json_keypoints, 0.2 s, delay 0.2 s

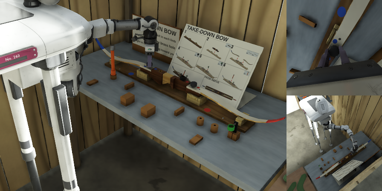R 862 134 909, 0 0 -100, 75 66 0, 31. Base. Camera -316 -922 1682, 62 58 -53, 69 -73 1
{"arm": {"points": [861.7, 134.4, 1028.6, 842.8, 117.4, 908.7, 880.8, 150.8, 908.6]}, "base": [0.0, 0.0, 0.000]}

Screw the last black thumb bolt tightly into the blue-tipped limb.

{"arm": {"points": [861.6, 134.4, 1028.7, 851.6, 136.1, 908.7, 871.3, 132.5, 908.7]}}
